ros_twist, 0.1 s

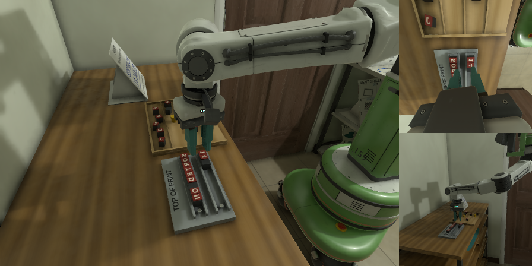R 789 230 77, 0 0 -100, -97 -24 0, 26. Base. Camera 863 634 412, -15 -79 -59, -98 18 0

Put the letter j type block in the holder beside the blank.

twist: {linear: {x: 0.123, y: -0.153, z: 0.009}, angular: {x: -0.01, y: 0.01, z: 1.42}}
gripper: {position: 0.026}
cmd_vel: {linear: {x: 0.000, y: 0.000}, angular: {z: 0.00}}
